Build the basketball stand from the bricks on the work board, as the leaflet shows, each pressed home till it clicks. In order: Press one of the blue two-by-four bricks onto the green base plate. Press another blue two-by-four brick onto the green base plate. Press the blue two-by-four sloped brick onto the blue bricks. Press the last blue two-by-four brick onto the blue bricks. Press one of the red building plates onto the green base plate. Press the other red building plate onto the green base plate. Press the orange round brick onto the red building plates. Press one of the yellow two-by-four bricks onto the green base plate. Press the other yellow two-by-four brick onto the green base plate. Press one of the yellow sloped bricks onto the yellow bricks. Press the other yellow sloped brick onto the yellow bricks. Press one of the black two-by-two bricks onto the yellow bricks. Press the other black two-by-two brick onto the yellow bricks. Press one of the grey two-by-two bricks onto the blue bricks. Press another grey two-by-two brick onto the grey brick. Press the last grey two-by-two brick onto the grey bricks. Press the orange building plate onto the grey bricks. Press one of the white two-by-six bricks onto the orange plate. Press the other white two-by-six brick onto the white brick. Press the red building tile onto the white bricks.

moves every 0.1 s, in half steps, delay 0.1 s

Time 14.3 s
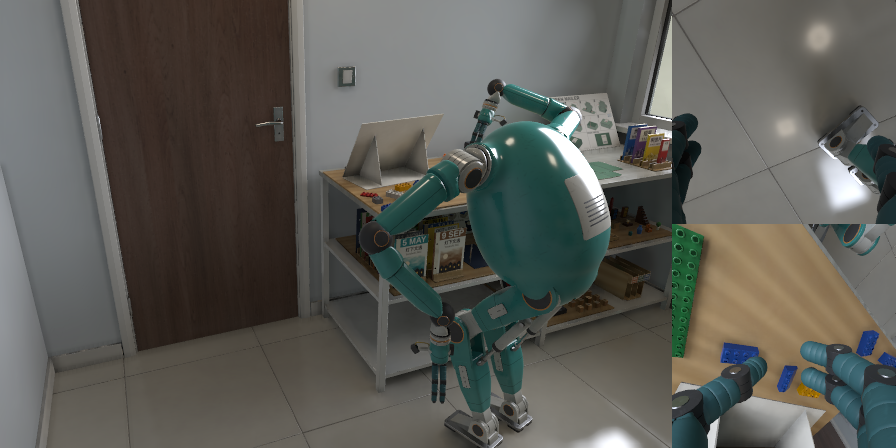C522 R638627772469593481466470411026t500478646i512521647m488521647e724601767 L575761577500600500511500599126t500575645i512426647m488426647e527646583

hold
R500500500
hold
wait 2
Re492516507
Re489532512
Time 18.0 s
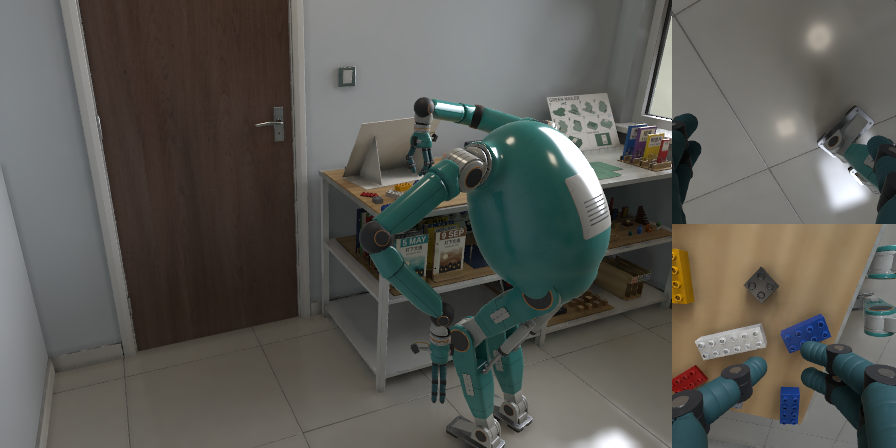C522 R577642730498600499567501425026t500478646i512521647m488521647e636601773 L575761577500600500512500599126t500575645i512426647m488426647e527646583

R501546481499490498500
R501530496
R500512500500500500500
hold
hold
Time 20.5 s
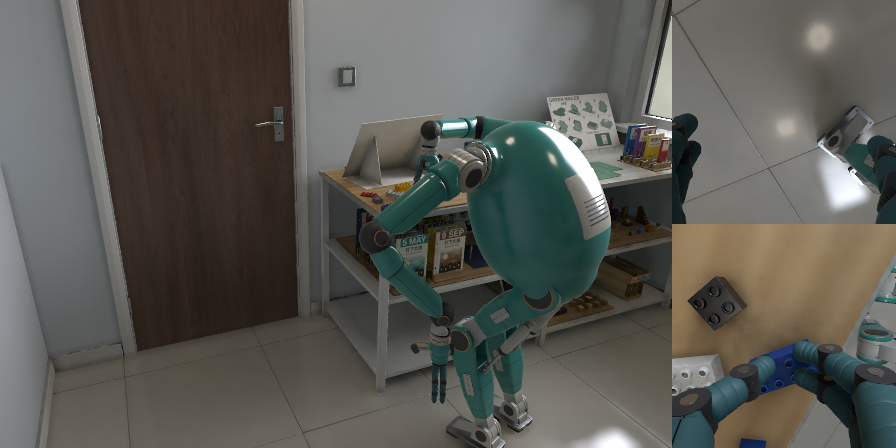C522 R585660728500600500573500432013t500484645i512515647m488515647e641610776 L575761577500600500512500599126t500575645i512426647m488426647e527646583

R498480501
hold
hold
hold
R500500500500508500500t500492500i500508500m500508500
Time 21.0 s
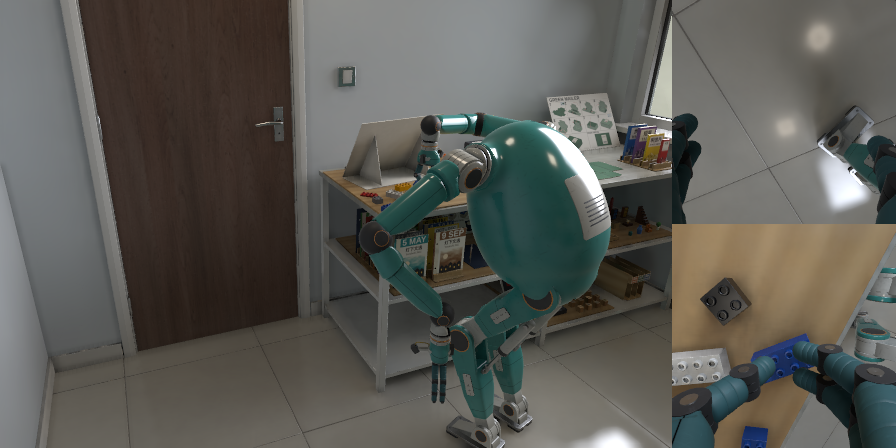C522 R585656728500600500573500432013t500484645i512515647m488514647e641608776 L575761577500600500512500599126t500575645i512426647m488426647e527646583

R499498498500518500500t500484500i500516500m500517500
R497496497500530500500
R495494497500540500500t500491500
R494492495500548500500
R496490495500552500500
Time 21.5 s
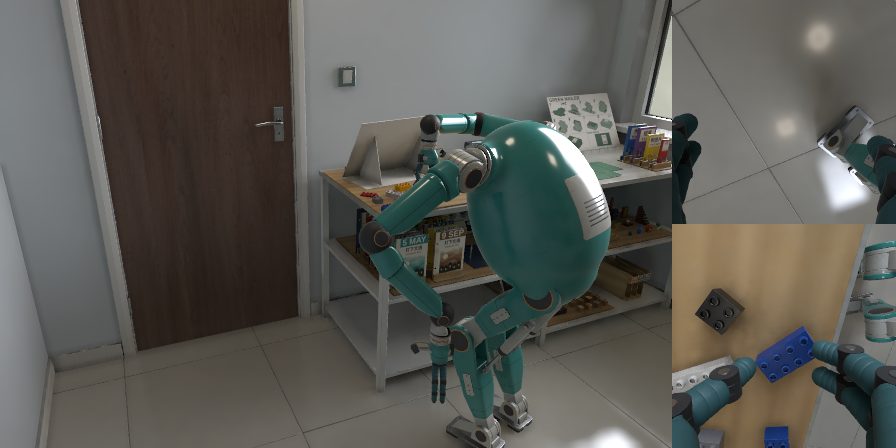C522 R584655728500600500553500415044t500469646i512530647m488530647e640607775 L575761577500600500512500599126t500575645i512426647m488426647e527646583

R496490495500554500500
R494492495500554500500
R494492495500556500500
R496492495500556500500e495488497
R496494493500554500500
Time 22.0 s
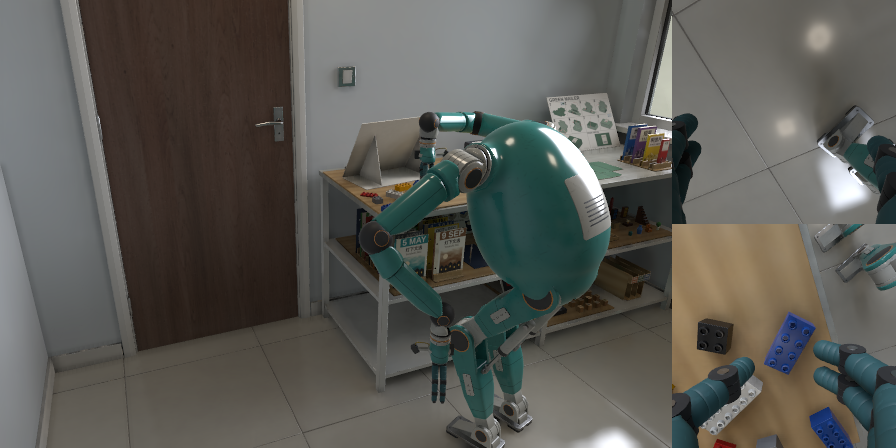C522 R583653726500600500504500400046t500468646i512531647m488531647e638606774 L575761577500600500512500599126t500575645i512426647m488426647e527646583

R494494493500554500500
R494498495500550500500
R497504497500540500500
R499516498500524500500
R500524500
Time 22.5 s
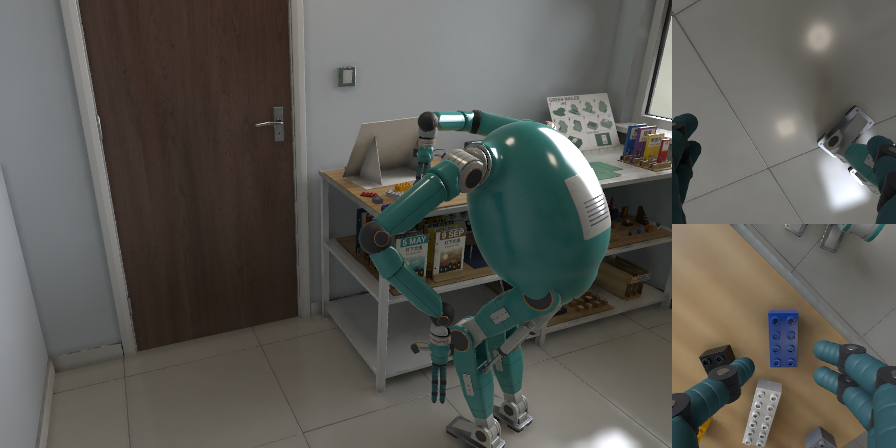C522 R581652725500600500461500408046t500468646i512531647m488531647e637605773 L575761577500600500512500599126t500575645i512426647m488426647e527646583

R500518500
hold
hold
hold
R500518500
R501536502
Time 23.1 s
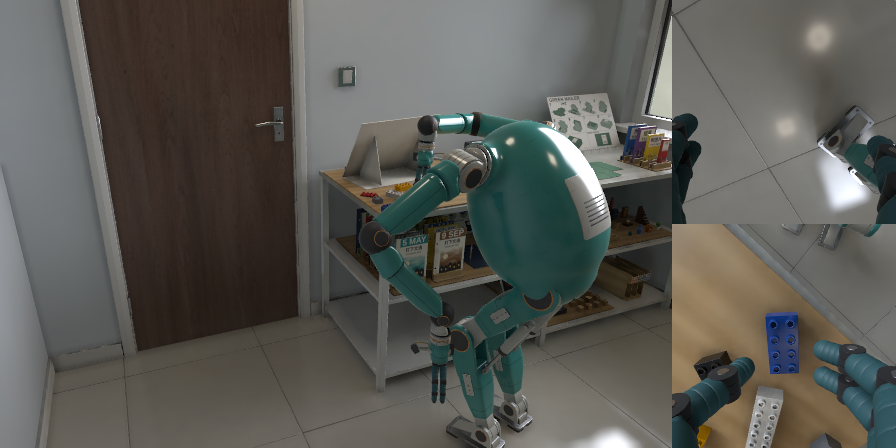C522 R581655725500600500460500409046t500468646i512531647m488531647e637607773 L575761577500600500512500599126t500575645i512426647m488426647e527646583

R501540502
R500536500
R499528498
R500518500
R500510500
